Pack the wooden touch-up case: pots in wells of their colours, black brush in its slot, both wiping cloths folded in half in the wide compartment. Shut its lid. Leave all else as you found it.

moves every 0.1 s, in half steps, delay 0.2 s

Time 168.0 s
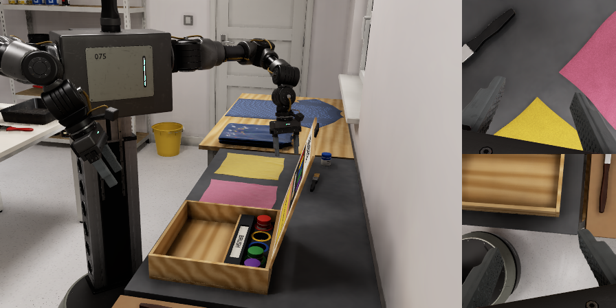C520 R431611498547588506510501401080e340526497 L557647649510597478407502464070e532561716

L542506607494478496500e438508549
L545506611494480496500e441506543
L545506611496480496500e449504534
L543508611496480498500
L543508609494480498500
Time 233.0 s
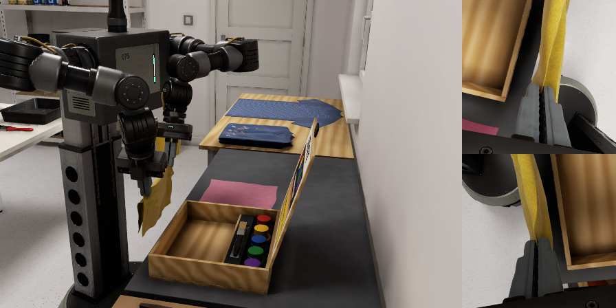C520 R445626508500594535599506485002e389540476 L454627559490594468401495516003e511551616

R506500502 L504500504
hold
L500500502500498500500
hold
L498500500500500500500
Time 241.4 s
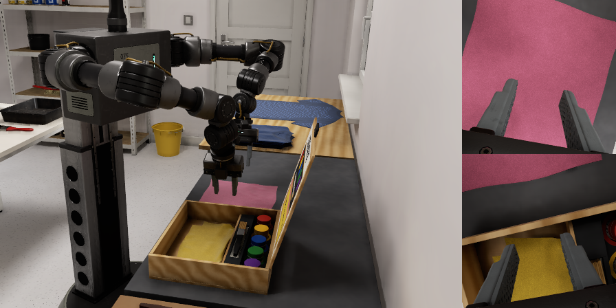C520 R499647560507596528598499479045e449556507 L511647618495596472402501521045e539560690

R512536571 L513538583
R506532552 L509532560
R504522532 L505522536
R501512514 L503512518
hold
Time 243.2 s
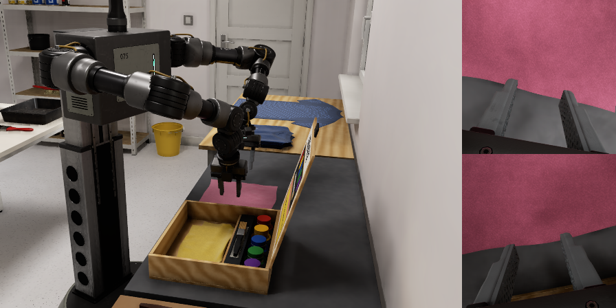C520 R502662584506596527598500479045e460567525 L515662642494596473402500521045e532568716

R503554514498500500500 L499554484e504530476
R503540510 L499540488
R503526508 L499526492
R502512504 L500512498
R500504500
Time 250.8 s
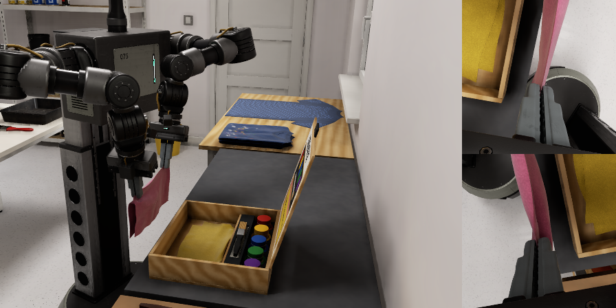C520 R442627508501596528598505480002e383545476 L452627557490596474402495520002e506543610

hold
hold
hold
hold
hold
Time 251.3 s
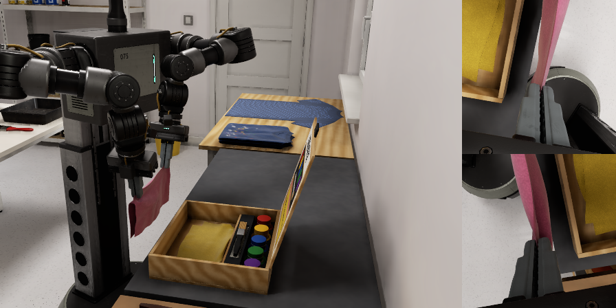C520 R442627508501596528598505480002e383545476 L452627558490596474402495520002e506543610

hold
hold
hold
hold
hold
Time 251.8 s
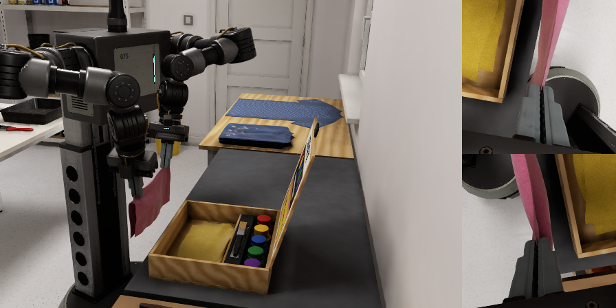C520 R442627508501596528598505480002e383545476 L452627558490596474402495520002e506543610

R500502500 L500502500
R500514500 L500514500
R502530500 L502530500
R510544499 L508544499
R518552497e528516502 L518552499
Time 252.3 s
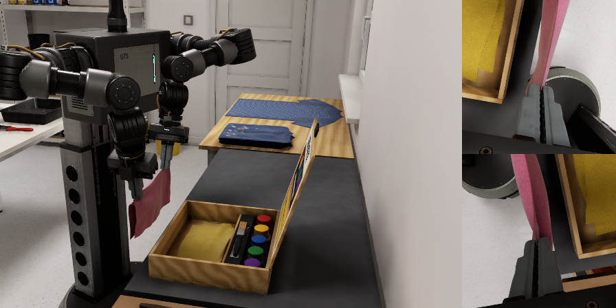C520 R442629508501596528598505480002e383545476 L452629557490596474402495520002e506543610

R530552494e538518503 L530552496
R540546493 L540546493500500500500
R546542492 L546540492500500498500
R549536490500500498500 L549536490
R551534488500500496500 L551534490500500498500
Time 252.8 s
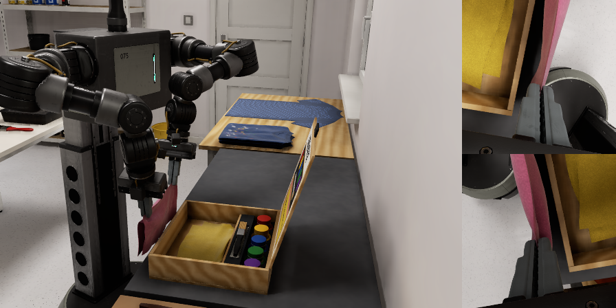C520 R448641507501596528598505480002e391550476 L459641556490596474402495520002e509553611

R551534488 L551534490e515516513
R551534490 L551534490500500498500
R551534490498500498500 L551534490
R551534490 L551534490
R549534490 L551534490498500498500
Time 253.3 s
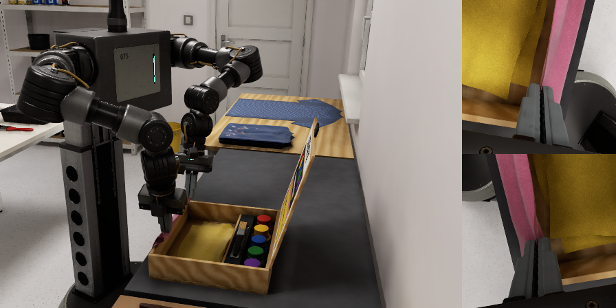C520 R461651504502596528598504480002e403556479 L472651553491596475402497520002e513558615

R549534488498502498500 L551534490
R551534488 L549534490
R551536490500500496500 L551534490500500498500
R551536490e554520526 L551534490
R549534490 L551534490500500498500
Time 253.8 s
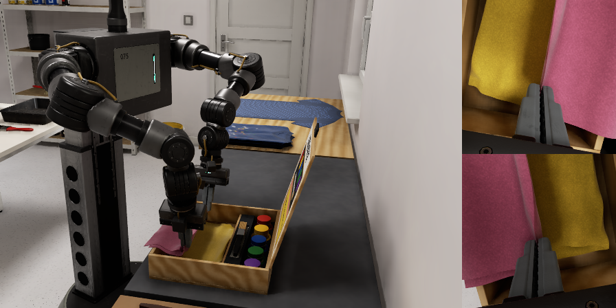C520 R475660501503596527598502480002e416562483 L485660551492596474402498520002e515564618

R549530490498500498500 L549532490e498514500
R543528491 L542528493500498498500
R533524491 L534522493
R526516494 L524516494500500498500
R516512497 L518512497
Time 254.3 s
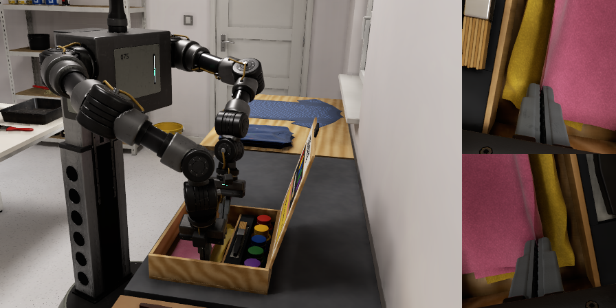C520 R487668499505596527598501480002e429568491 L497668548494596474402499520002e515569618

R510506499
R502502500500500498500
R500498500
hold
hold
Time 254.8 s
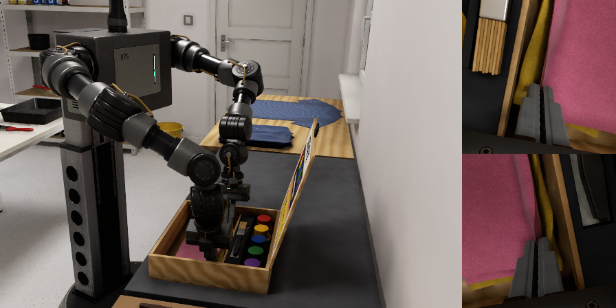C520 R490670498505596527598500480002e434570495 L500670548494596474402499520002e514571618

hold
R500500500500500500516 L500500500500500500516
R500498500
L500498500
hold
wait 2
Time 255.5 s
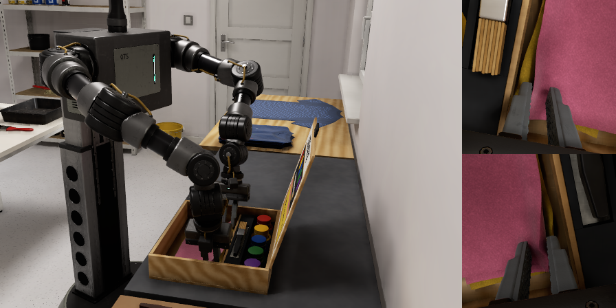C520 R490670498506596527598500480018e433570494 L500670547494596474402499520018e514571618

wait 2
R500486500 L500488500
R500464500 L500468500
R500438500 L500444500
R498416502 L498424502
R504400504498498500540 L503412508500500500540e517434513
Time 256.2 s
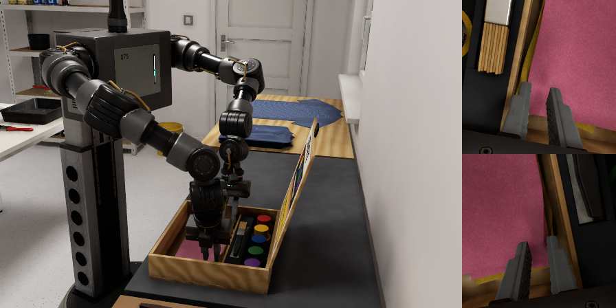C520 R490665498506596527598500480018e433568493 L501666547494596474402500520018e515569618

R511398509496494498540 L510412519500500500540e522430524
R521402516494486494540 L525424538500500500540e534436544
R530412522489476491540 L539446563500500500540
R540414527485468487540 L550460580500500500540
R543418531483466487500e520430525 L555470588500500502532
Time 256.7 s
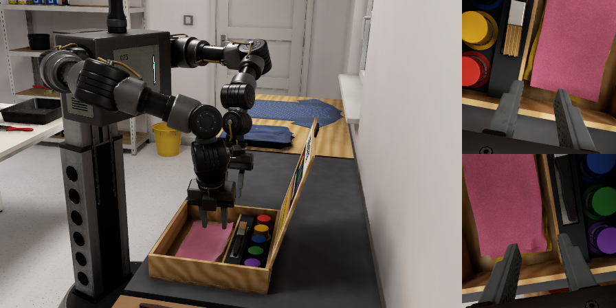C520 R492641500507597524599496487046e429553491 L504645553495596473402500520041e521554624

R545418531483466487500e522432528 L555472588
R544418529483466487500 L555472588
R542418529485468487500 L553474588
R544416529485466487500 L553472586
R544418529483466487500 L546476577e518476581
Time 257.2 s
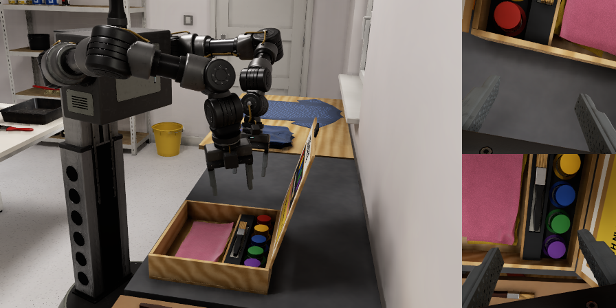C520 R504620508513598512597485518079e434536496 L518637575494596473402500520080e532546646

R546416528483466485500 L539480563e511478565
R548418524483468485500 L528486544
R549420516485468485500 L516492527
R549428510483468485500 L509494513
R545442507481470485500
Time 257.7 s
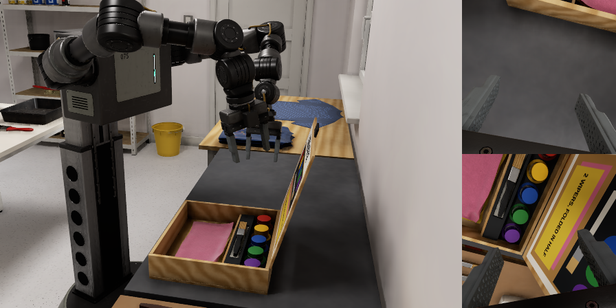C520 R515599514523597503585479548079e438522506 L527632591494596473402499520080e537541666

R538454503479472484500
R530462500478472482500
R526468498476474480500
R528468496476474480500
R530468498476474480500e486480503
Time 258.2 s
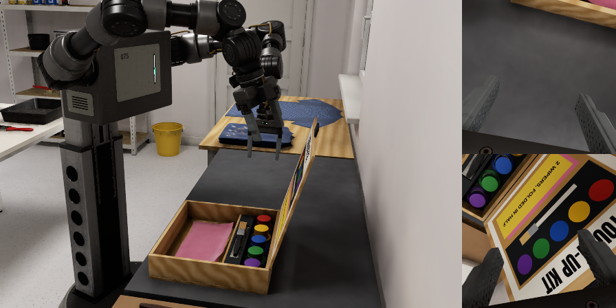C520 R526585516537593493566479572079e439514512 L528632593494596473402499520080e537541668

R530468498476474480500e486480501
R530468498476474480500
R530468496478474482500
R530468494478474482500
R532468494478474480500
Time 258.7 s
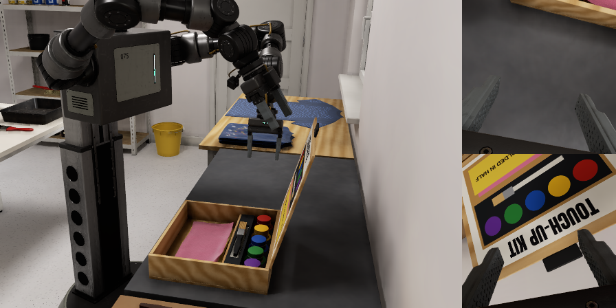C520 R533577515555582485544487589079e436509512 L528632593494596473402499520080e537541668

R530470496478476480500
R528472496479478484500
R520478496485484487500
hold
hold
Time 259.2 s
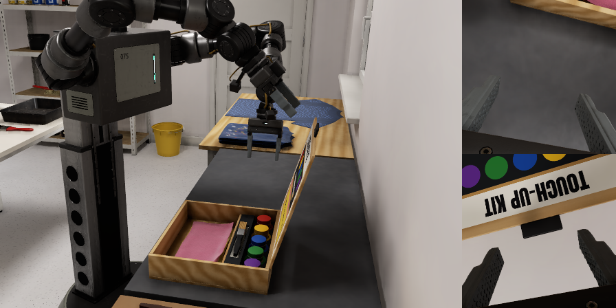C520 R541570514570570484523499597079e433508511 L528632592494596473402499520080e537541668

hold
R514514499
R530528496
R544542493500498500500
R547544490
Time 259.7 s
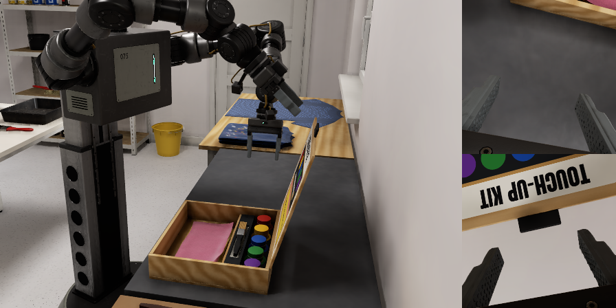C520 R543571513571568485521500598079e433509510 L528632593494596473402499520080e537541668

R542542493
R534532493
R522520496
R512512497500500500500
R506504500
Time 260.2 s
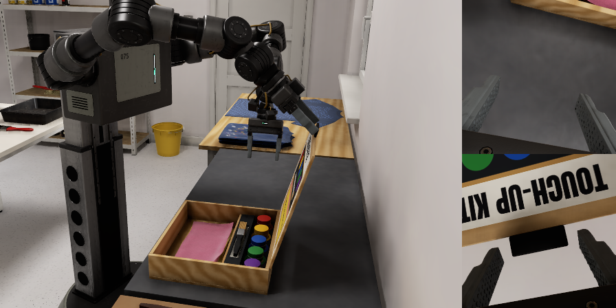C520 R553580511571569485520500598079e443518513 L528632592494596474402499520080e537541668

hold
hold
R498500500500500500477
R500500500
hold
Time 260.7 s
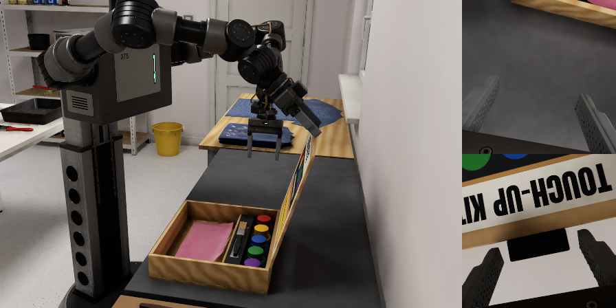C520 R555582511571569485520500598079e444520514 L528632592494596473402499520080e537541668

hold
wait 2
R492498503500500502496
R483496507500500504500
R475496508501500508500
R467494511503500510500
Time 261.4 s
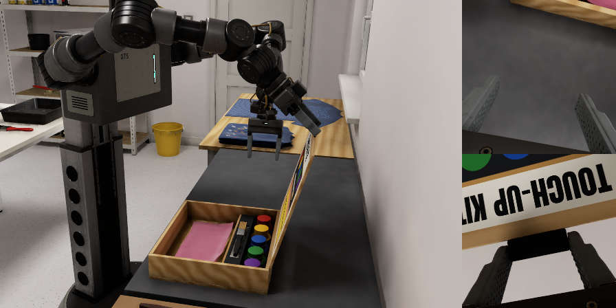C520 R554581511571569486520500598060e444520514 L528632592494596474402499520080e537541668

R451494514503500514500e478468500
R435492517504500520500
R413496521504500526500
R400498524506498528500
R392506525506498528500
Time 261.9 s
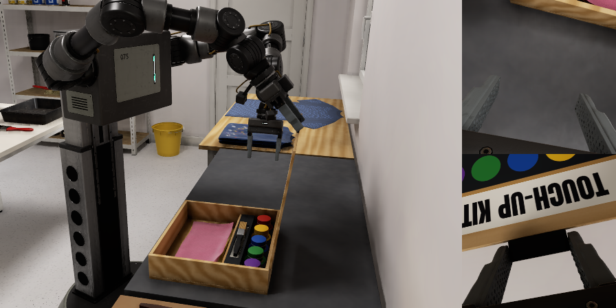C520 R542580513563577487520500598060e439513513 L528632592494596474402499520080e537541668

R392512525506498528500
R394520524504498526500e457472485
R396528524506500524500e459478485
R398536524504500524500
R400544524504498522500
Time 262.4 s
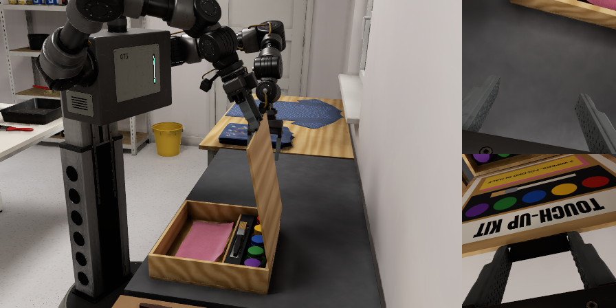C520 R517581518546588490520500598060e427505508 L528632592494596474402499520080e537541668

R403550522504498520506
R407556521503498518500
R411564521503500516500
R415570521503500516500e490518479
R421576518503500514500e496524480
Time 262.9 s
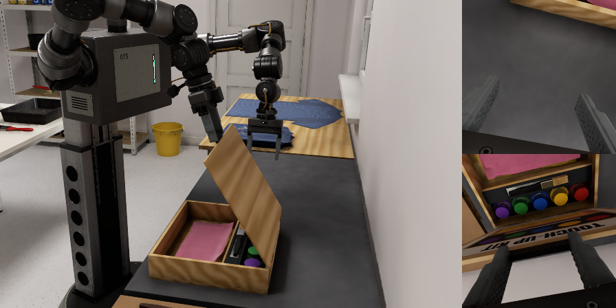C520 R490594524530595494520500598060e418504503 L528632592494596473402499520080e537541668

R427580518503500512500e502534478
R433586515503500510500e507562467
R439592515503500508500e511572465
R447596512500500506500
R453598512e520582472
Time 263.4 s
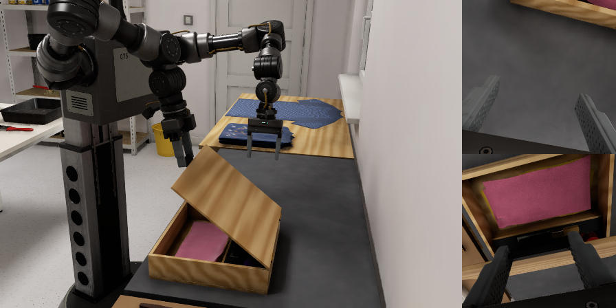C520 R470613528521598496520500598060e416513496 L528632593494596473402499520080e537541668

R461600509500500504500e518598469
R467598509e518594477
R474590506500500500500e517580487
R482578505e509578489
R490562505e501576488
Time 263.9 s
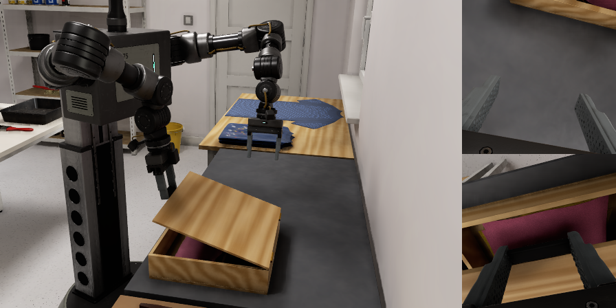C520 R458638530518598496520500598060e421534489 L528632592494596474402499520080e537541668

R494550502500500500500e497560490
R496544502
R498540502500500498500
R498530502
R500522502
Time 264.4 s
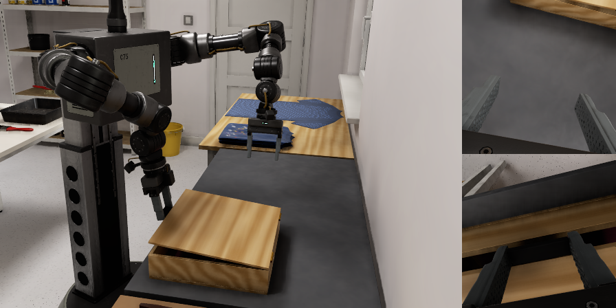C520 R456653531519598496520500598060e422551486 L528632592494596474402499520080e537541668

R500516502
R500514502
R500512502
R500510502500500500500
R500510502
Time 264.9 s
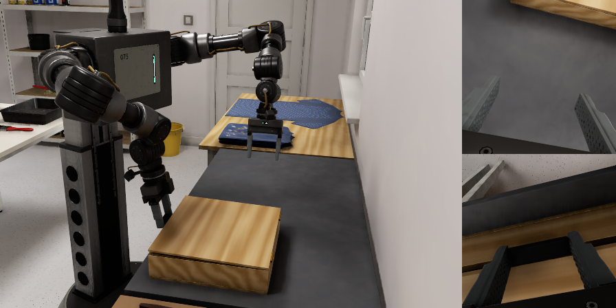C520 R456658531520598496520500598060e421557486 L528632592494596474402499520080e537541668

R500510502
R500506502500500500500
R500504502500500500514
R500504502500500500510
hold
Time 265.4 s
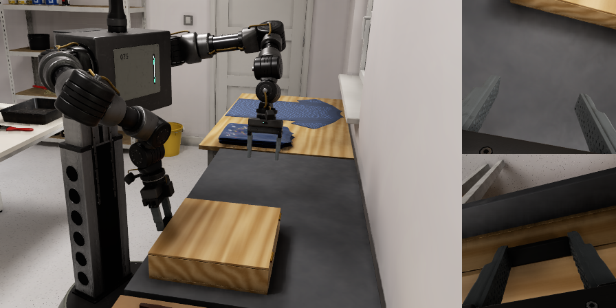C520 R456660531521598496520500598060e421559486 L528632593494596473402499520080e537541668

hold
hold
hold
hold
hold
R500478500500500500510
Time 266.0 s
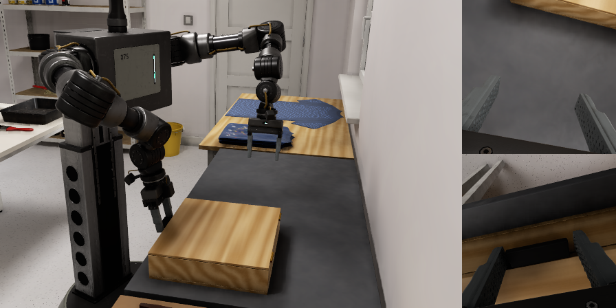C520 R456661531521598496520500598070e421560486 L528632593494596473402499520080e537541668

R500454500
R504434498
R510424497
R524414496e498422506
R534412493e501418514
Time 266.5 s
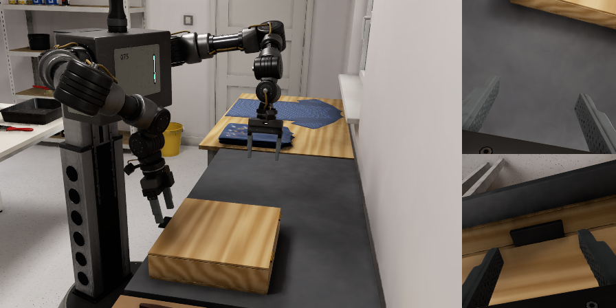C520 R456651531521598496520500598080e421553485 L528632592494596473402499520080e537541668

R538420493e499428514
R534432493
R524450496
R514470497
R508486497
